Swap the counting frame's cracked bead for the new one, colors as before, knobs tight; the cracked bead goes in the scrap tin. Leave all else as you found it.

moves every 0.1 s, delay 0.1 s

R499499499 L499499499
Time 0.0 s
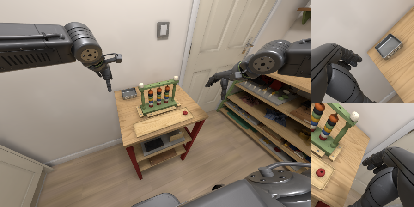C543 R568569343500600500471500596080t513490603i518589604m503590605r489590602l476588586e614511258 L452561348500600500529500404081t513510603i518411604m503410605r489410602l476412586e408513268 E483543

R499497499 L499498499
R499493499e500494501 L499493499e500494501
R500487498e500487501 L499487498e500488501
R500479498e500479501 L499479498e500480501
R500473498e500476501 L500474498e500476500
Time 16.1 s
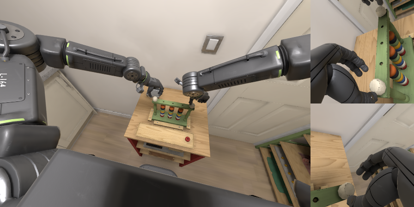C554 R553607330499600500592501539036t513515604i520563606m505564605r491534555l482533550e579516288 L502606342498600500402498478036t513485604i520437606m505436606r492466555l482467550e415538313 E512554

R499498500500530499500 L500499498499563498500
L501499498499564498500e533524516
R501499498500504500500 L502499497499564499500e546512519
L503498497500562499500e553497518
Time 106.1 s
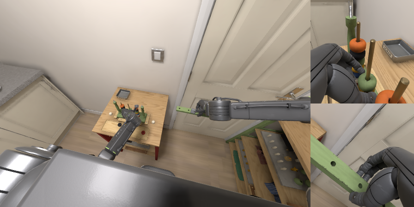C554 R560621322500600500523500597023t512521605i519557605m505557605r492536547l482535543e616541269 L453667355514573567598500479020t512483604i512438605m505464562r492467555l482467550e438626253 E512554

Lt500496500i500506500
Lt500501500i500502499
Lt501497500i501506499l500500499
Lt501492498i502510497m500500498r500500498l500500498
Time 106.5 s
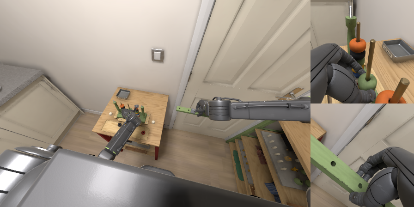C554 R560621322500600500523500597023t512521605i519557605m505557605r492536547l482535543e616541269 L453667355514573567598500479016t512481604i512441606m505464562r492467555l482467550e438626253 E512554

Lt501489498i502512497m500500497l501500498
L500497500t501489498i502512497r500500497l501499498
L500488499m500500497l501499498
L500476499i501512497r500500498
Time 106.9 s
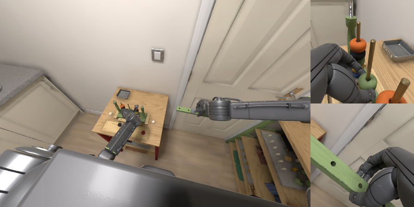C554 R560621322500600500523500597023t512521605i519557605m505557605r492536547l482535543e616541269 L453666355514573567598500479014t512480604i513442605m506464559r492467553l483467548e438626253 E512554

L500463499t501489497i501513497m500500497r500500498l500500498
Rt500515495 L500454499r500500498l500500498e495499503
L500448499m500500497r500500498e495499506
L499450496r500500498l500500498e503501501
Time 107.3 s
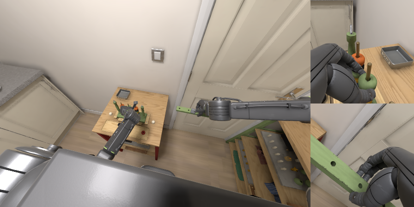C554 R560621322500600500523500597023t512521604i519557605m505557605r492536547l482535543e616541269 L453653355514573566598500479014t512479604i512442605m506464556r492467550l482466545e437625253 E512554

L497464481e507502484
L494482466m500499498r500499498e502501467
L493507456t501492498i502509497l500499499e495499456
L495528456t500496500r499499499e492496456
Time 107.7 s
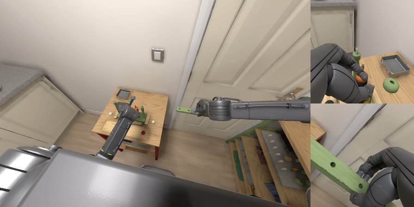C554 R560621322500600500523500597023t511521604i519557605m505557605r492536547l482535543e615541269 L452642347515573566598500479000t513470602i514454603m506463553r492466548l482466544e437626243 E512554

L499546465t499507503i498491503m500501510r499500508l500501506e490495467
L503555475m500501507r500501506l500501505e494496480
L504541486i498491503
L503521493m500500502r500500502l500500501
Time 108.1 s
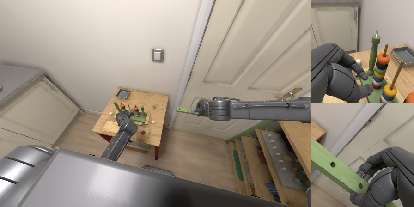C554 R560621322500600500523500597023t511521604i519557605m505557605r492536547l482535543e616541270 L452658337514573567598500479006t513474604i513447605m506464560r492467554l482467548e435624235 E512554

Ll500500501
hold
Lm499499502l500500501
hold
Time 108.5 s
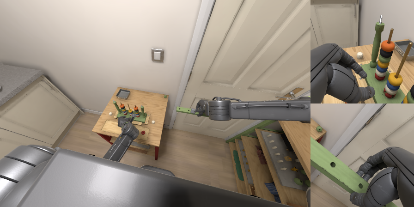C554 R560621322500600500523500597023t511521604i519557605m505557605r492536547l482535543e616541269 L452661335514573567598500479009t512476605i513445606m506464561r492466555l482467549e435624234 E512554

hold
hold
hold
hold
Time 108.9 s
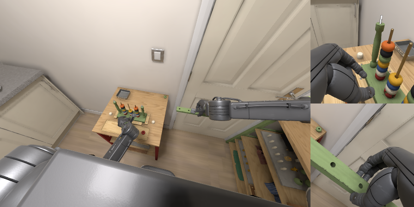C554 R560621322500600500523500597023t511521604i519557605m505557605r492536547l482535543e616541269 L452660335514573567598500479009t512476605i513445606m505463563r492466555l482467550e435624234 E512554

Rt502515496i500493498
hold
B500499500
B500494500
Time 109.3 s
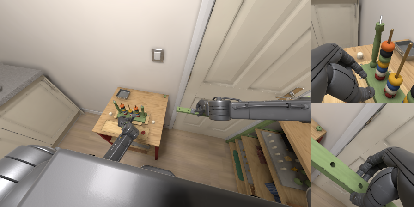C554 R560621322500600500523500597023t511521604i520557605m505557605r492536547l482535543e616541269 L452660335514573567598500479009t512476605i513445606m505463563r492466555l482467550e435624234 E512554

B500485500
B500475500
B500465500
B500456500
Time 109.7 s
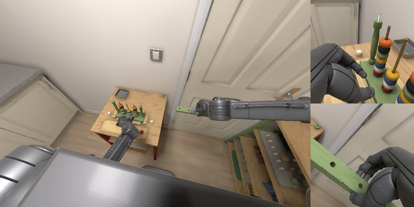C554 R561620322500600500523500597023t511521604i520557605m505557605r492536547l482535543e620541268 L453661335515573566598500479009t512476605i513445606m505463563r492466555l482467550e439624233 E512554

B500450500
B500445500
B500441500
B500439500
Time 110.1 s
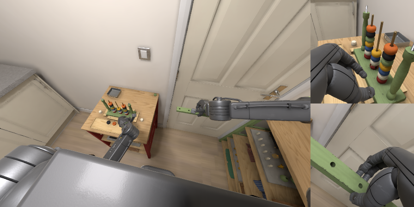C554 R560621322500600500523500597023t511521604i520557605m505557605r492536547l482535543e619541269 L452660335514573567598500479009t512476605i513445606m505463563r492466555l482467550e438624233 E512554

B500440500
Rt503515496i499493498 B500441500
B500444500
B500449500
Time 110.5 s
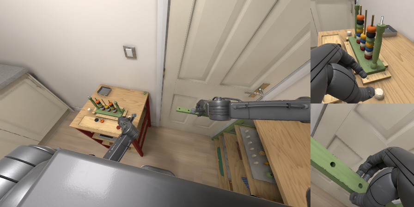C554 R560621322500600500523500597023t512521604i520557605m505557605r492536547l482535543e618541269 L452660335514573567598500479009t512476605i513445606m505463563r492466555l482467550e437624234 E512554

B500456499
B500464500
B500473500
B500483500
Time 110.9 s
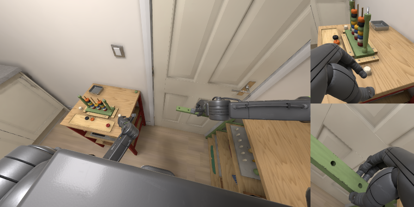C554 R560621322500600500523500597023t513521604i520557605m505557605r492536547l482535543e615541270 L451660336514573567598500479009t512476605i513445606m505463563r492466555l482467550e434624234 E512554

B500493500
B505499500
B514500500
B524500500
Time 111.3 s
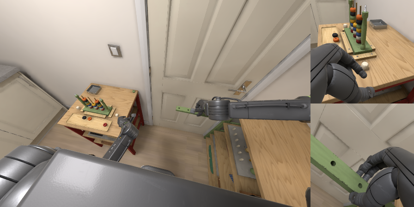C554 R560620323500600500522500597023t513521604i520557605m505557605r492536547l482535543e616542272 L452660336514573567598500479009t512476605i513445606m505463563r492466555l482467550e435624237 E512554

B534500500
B542500500
B548500500
B552500501
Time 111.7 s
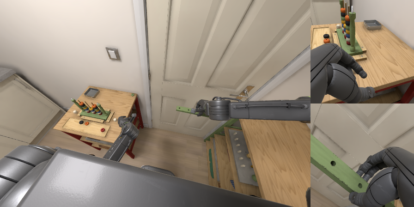C554 R560621323500600500523500597023t513521604i520557605m505557605r492536547l482535543e616542273 L452660336514573567598500479009t512476605i513445606m505463563r492466555l482467550e435624238 E512554

B554500501
B553500500
B550500500
B546500500
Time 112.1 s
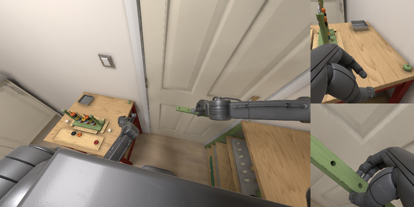C554 R560621322500600500523500597023t513521604i520557605m505557605r492536547l482535543e616541271 L452661335514573566598500479009t512476605i513445606m505463563r492466555l482467550e436624236 E512554

Rt501516496 B539500500
B530500500
B520500500
B510500500
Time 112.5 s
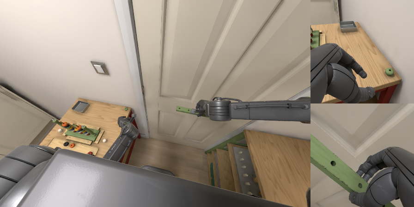C555 R560621321500600500523500597023t512521604i520557605m505557605r492536547l482535543e616541268 L452661334514573566598500479009t512476605i513445606m505463563r492466555l482467550e435624233 E512554

hold
hold
hold
hold
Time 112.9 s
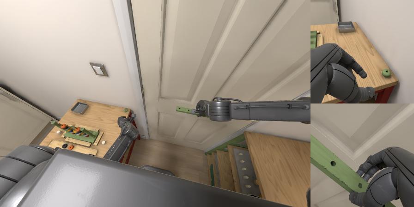C554 R560620322500600500523500597023t512521604i520557605m505557605r492536547l482535543e616541270 L452660335514573567598500479009t512476605i513445606m505463563r492466555l482467550e435624234 E512554

hold
hold
hold
hold
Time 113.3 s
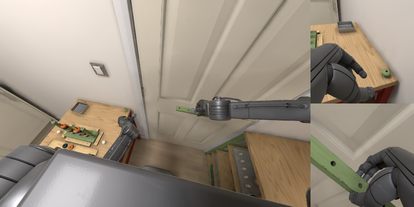C554 R560621322500600500523500597023t512521604i520557605m505557605r492536547l482535543e616541269 L452661335514573566598500479009t512476605i513445606m505463563r492466555l482467550e435624234 E512554

L494505505500501500500t500503500i500497500
L489513513500503500500t500509500i500491500
L482522524500505500500
L476529531500506500500
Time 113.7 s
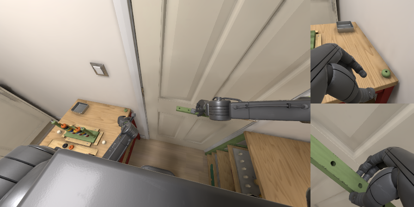C554 R560621322500600500523500597023t512521604i520557605m505557605r492536547l482535543e616541270 L450663339516573566597500477017t512481605i513440606m505463563r492466555l482467550e433624238 E512554

L472533535500507500500
L471534536500507500500
L472533535500507500500e487496536
L473531533500507499500
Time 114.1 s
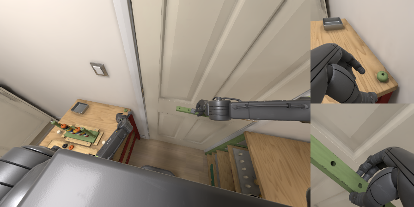C554 R560621322500600500523500597023t512521604i520557605m505557605r492536547l482535543e616541269 L441675351521573565595500469023t512485605i513436606m505463563r492466555l482467550e429624249 E512554

L478525527500506500500
L484518519500504500500
Rt500515496m500493498 L491509510
L496503504500501500500
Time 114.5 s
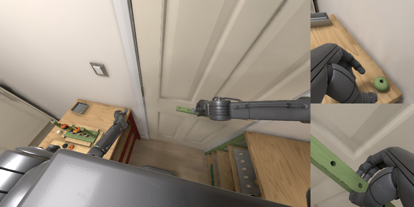C554 R560621322500600500523500597023t512521604i520557605m505557605r492536547l482535543e616541269 L434684360525573564593500463023t512485605i513436606m505463563r492466555l482467550e428623257 E512554

hold
hold
hold
hold
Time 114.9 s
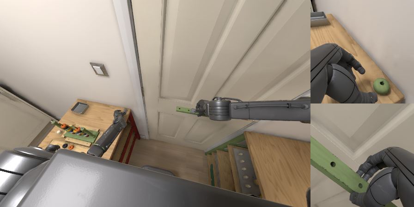C554 R560621322500600500523500597023t511521604i520557605m505558605r492536547l482535543e616541269 L434684361526573563593500462023t512485605i513436606m505463563r492466555l482467550e428622258 E512554

hold
hold
L501499499
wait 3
Rt502515496 L502504505
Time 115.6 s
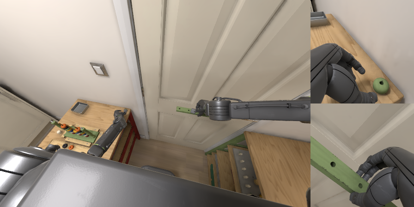C554 R560621322500600500523500597023t511521604i520557605m505558605r492536547l482535543e616541269 L434684361526573563593500462023t512485605i513436606m505463563r492466555l482467550e428623258 E512554

L504509510
L506513514
L505514515
L505513513
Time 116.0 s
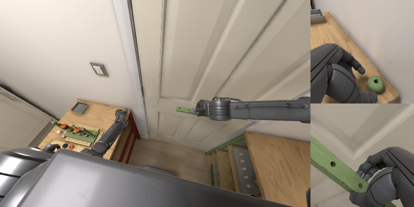C554 R560621322500600500523500597023t512521604i520557605m505558605r492536547l482535543e616541269 L436688366526573563593500462023t512485605i513436606m505463563r492466555l482467550e432623264 E512554

L504511510
L502506506
L501502502
hold
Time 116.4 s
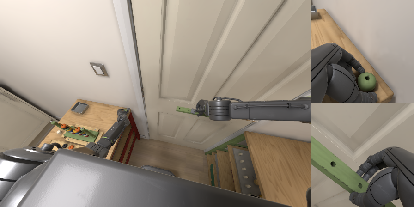C554 R560621322500600500523500597023t512521604i520557605m505558605r492536547l482535543e616541269 L437691368526573563593500462023t512485605i513436606m505463563r492466555l482467550e436622268 E512554

hold
Lt500496500i500504500
Lt500494500i500506500
hold
Lt500495500i500506500
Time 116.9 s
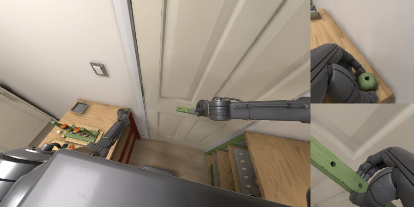C554 R560621322500600500523500597023t512521604i520557605m505558605r492536547l482535543e616541269 L437691369526573563593500462017t512481605i513440606m505463563r492466555l482467550e436622268 E512554

Lt500499499i500503499
Rt503515496 Lt501494499i501507498m500500499r500500499
Lt501489498i501511497m500500497r500500498l501500498
Lt501487497i501512497
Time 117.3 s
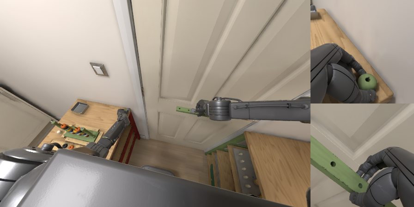C554 R560621322500600500523500597023t512521604i520557605m505557605r492536547l482535543e616541269 L437691369526573563593500463015t513481604i513442605m505463562r492466555l482467550e436622268 E512554

L500498499m500500497r500500497
L499489498m500500497l500500498
L499478495i502512497r500500498
L503469486500499500500m500500497r500500498l500500498
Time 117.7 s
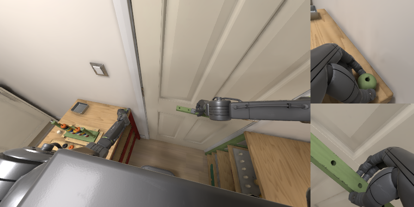C554 R560621322500600500523500597023t513521604i520557605m505557605r492536547l482535543e616541269 L437689368525573563593500463014t513480604i512442605m505463558r492467552l482467547e434622266 E512554

L508465476500497500500e484502469
L513466464500495500500m500500498r500500498l500499498
L518471456500494500500m500500498r500500498
L521475451500493500500
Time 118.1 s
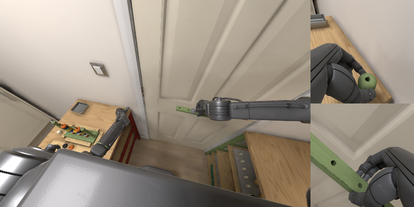C554 R560621322500600500523500597023t513521604i520557605m505557605r492536547l482535543e616541269 L440678360523573564594500466014t513480604i513442605m505463555r492467550l482466545e430624253 E512554

L522476451500493500500m500500498r500499499l500499498
L521477452501493500500e509501460
L519479455501493500500e510500464
Rt500516495m500493497 L516483463501494500500m500499499r500499499e509499471
